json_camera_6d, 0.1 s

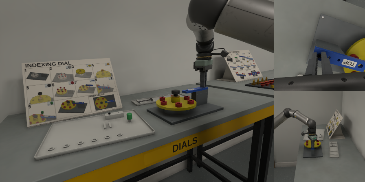R 327 -32 751, 6 97 22, -66 20 -73, 9. Camera 260, -6 -97 -22
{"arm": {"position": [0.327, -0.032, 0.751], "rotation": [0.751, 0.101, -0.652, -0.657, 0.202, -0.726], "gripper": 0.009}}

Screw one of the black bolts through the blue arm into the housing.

{"arm": {"position": [0.328, -0.031, 0.751], "rotation": [0.747, 0.099, -0.657, -0.662, 0.199, -0.723], "gripper": 0.000}}
